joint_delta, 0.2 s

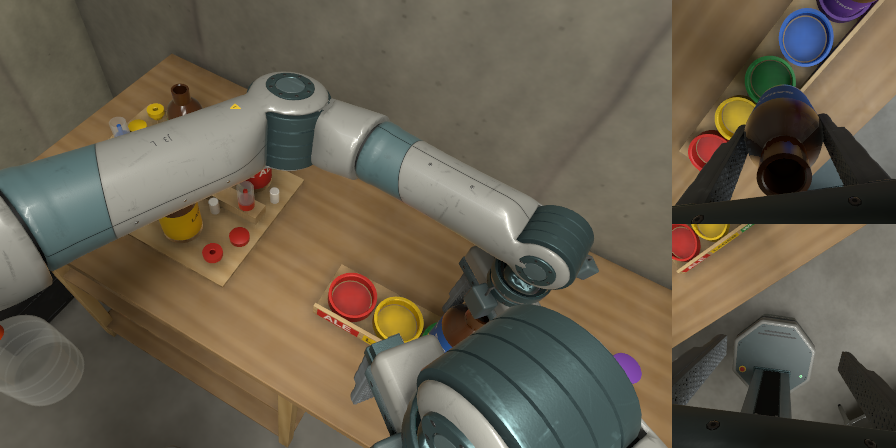R joints 104 18 -80 117 -72 96 -78, 443 -4 389, 0 0 -100, 0 -100 0, 128. L joints 80 25 -80 86 81 -95 57, 671 124 197, -1 0 -100, -3 -100 0, 77. Torso joints 803. Base. Camera 334 -5 848, 28 48 -83, 92 -37 10

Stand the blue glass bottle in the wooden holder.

R499500500502499499501500 L500409490362482525429490 T501 B500500500
